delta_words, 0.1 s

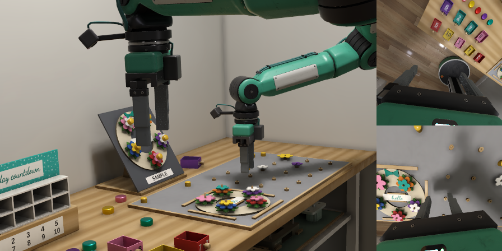R 144 413 1591, 0 100 0, 35 0 94, 43. L -60 173 911, 0 100 0, 19 0 98, 110. Base. Camera 483, -1 18 98, 100 4 0

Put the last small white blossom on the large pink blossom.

R right 20 down 1 away 56 ccw 4 L right 0 tipaway 0 B500500500
